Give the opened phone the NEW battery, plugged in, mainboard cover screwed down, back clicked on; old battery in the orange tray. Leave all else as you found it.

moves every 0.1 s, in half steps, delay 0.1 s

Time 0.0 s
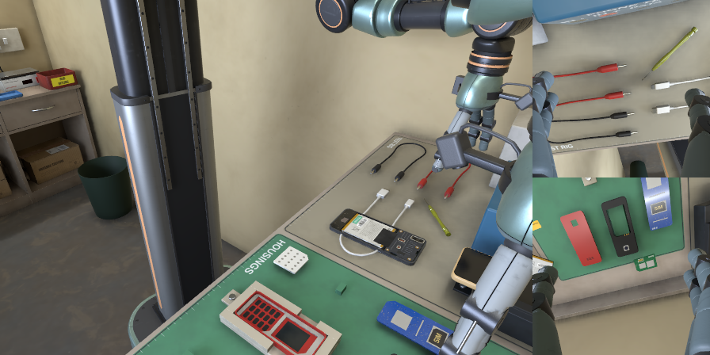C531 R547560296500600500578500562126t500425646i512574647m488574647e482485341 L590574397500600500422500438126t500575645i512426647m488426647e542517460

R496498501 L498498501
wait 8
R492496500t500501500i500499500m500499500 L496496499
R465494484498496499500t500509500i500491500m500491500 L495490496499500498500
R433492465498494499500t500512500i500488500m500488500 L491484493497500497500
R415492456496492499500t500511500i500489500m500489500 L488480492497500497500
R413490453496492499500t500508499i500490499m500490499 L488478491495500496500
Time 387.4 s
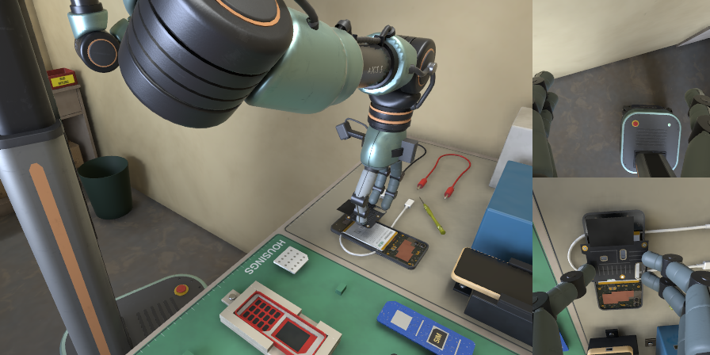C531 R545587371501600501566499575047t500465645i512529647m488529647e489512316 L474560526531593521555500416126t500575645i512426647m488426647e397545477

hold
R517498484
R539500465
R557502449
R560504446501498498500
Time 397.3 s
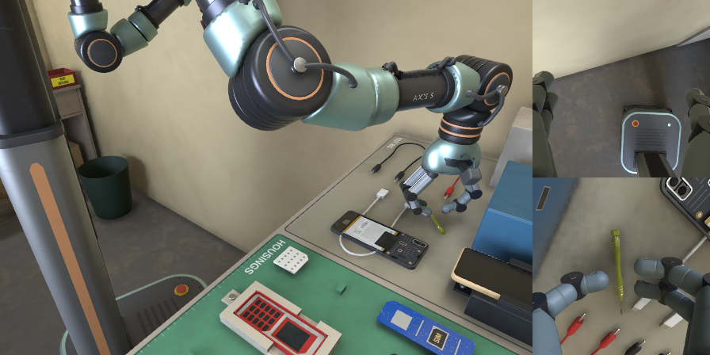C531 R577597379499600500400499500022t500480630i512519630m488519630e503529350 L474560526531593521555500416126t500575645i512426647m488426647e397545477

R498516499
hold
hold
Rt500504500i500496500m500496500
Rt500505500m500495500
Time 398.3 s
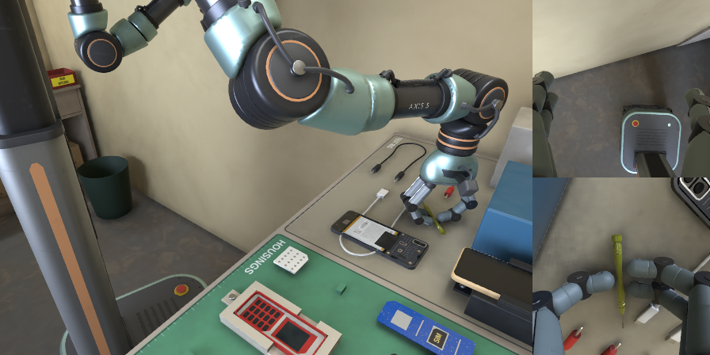C531 R577601379500600500400500500010t500485629i512512630m488512630e503530352 L474560526531593521555500416126t500575645i512426647m488426647e397545477

Rt500503500i500495500m500495500
Rt500504500i500495500
Rt500504500i500495500m500495500
Rt500499500i500501500m500499500
Rt500501499i500499499m500499499
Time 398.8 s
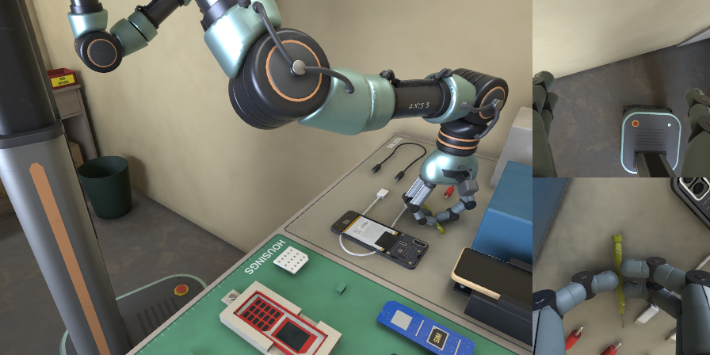C531 R577600379500600500400500500001t500489630i512507631m488508631e503530352 L474560526531593521555500416126t500575645i512426647m488426647e397545477

Rt500502498m500498498
Rt500504498i500497499
hold
Rt500503499
hold
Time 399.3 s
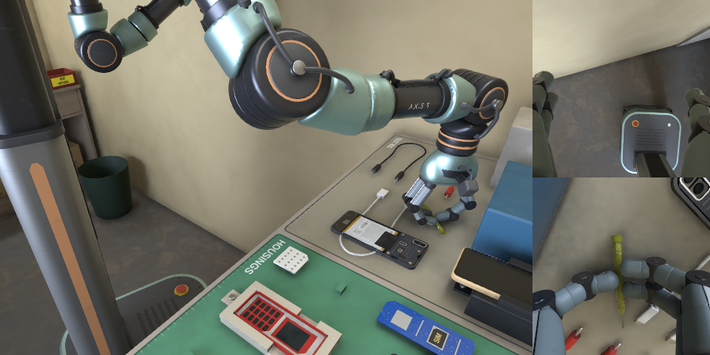C531 R577601379500600500400500500001t500489629i512507630m488507630e503530352 L474560526531593521555500416126t500575645i512426647m488426647e397545477

hold
R498492499
R498478501
R493452502m500497499
R488428505t500503498i500497498
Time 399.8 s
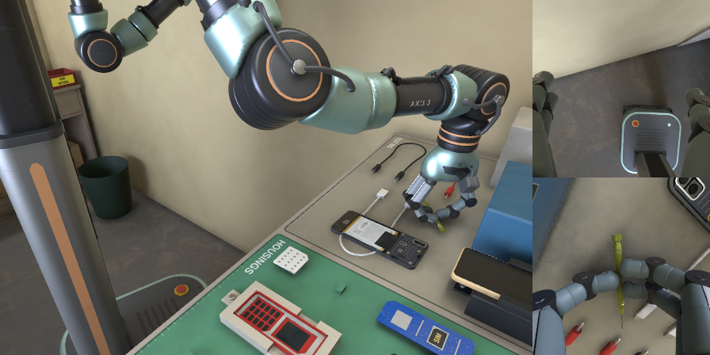C531 R577598379500600500400500500001t500489629i512507630m488507630e503529351 L474560526531593521555500416126t500575645i512426647m488426647e397545477

R488416507504504495500t500504498i500496498m500496499
R490422508507506489500
R505460504513512475500
R518502501521518460500t500506497i500495497m500495497
R522518504531520455500
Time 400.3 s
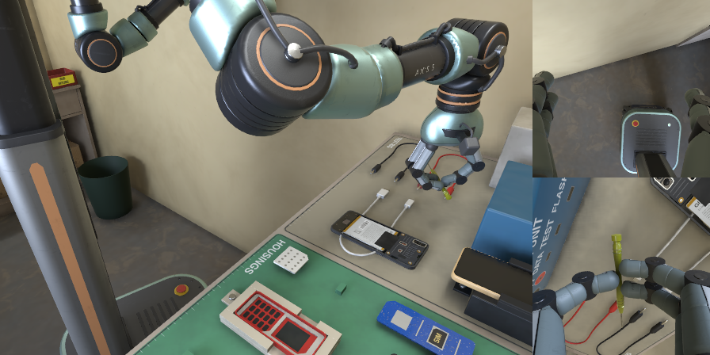C531 R577583380513599506401513507000t500489629i512506630m488507631e501525339 L474560526531593521555500416126t500575645i512426647m488426647e397545477

R514510510537518454500
R503498519545514456500t500507496i500494497m500494497
R488484528550512460500
R474468534555508467500t500508495i500493496m500493496
R461460537557504474500
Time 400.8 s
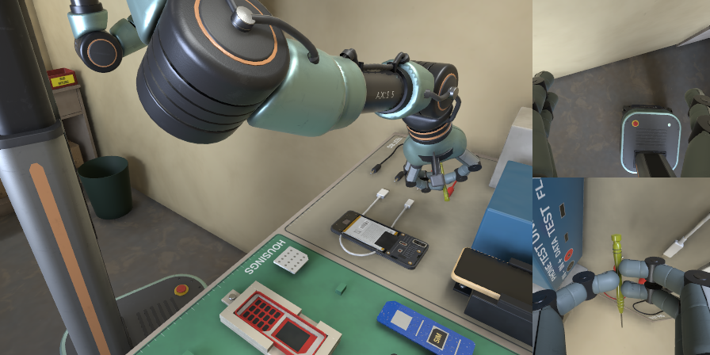C531 R579583386550579535414540531000t500489630i512506631m488507631e489518321 L474560526531593521555500416126t500575645i512426647m488426647e397545477

R459458536551500481500t500510494i500492495m500492495
R465464530541500486500
R479476517523500492500
R490490506t500511493i500490494m500490494
R496496501502498499500
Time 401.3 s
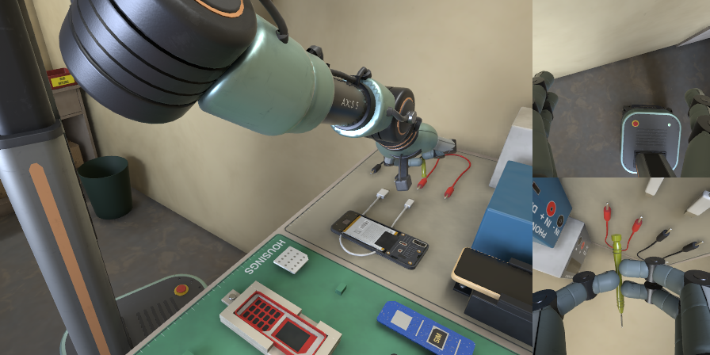C531 R571575393559556558419538546000t500490630i512506631m488507631e483509311 L474560526531593521555500416126t500575645i512426647m488426647e397545477

Rt500512492
R498498499500500500500
Rt500513491i500489493m500489493
hold
hold
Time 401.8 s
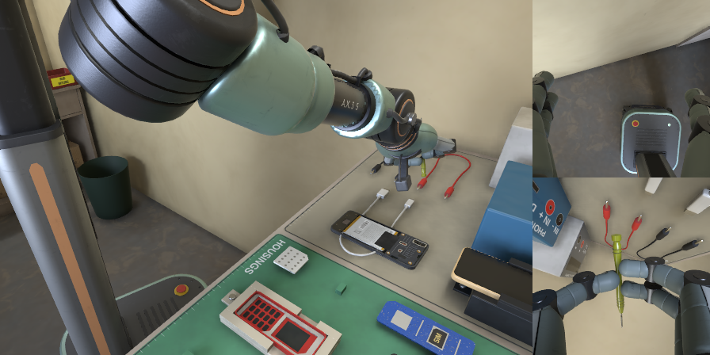C531 R571575393559556558419537546000t500490630i512506631m488507631e483509311 L474560526531593521555500416126t500575645i512426647m488426647e397545477

R498496501504502501500t500514490i500488492m500488492
R497488503514506502500
R496476505529510502500
R495466509541514503500t500515489i500487492m500487491
R495456509550514506500
R492452508554514509500t500516488i500486491m500486491
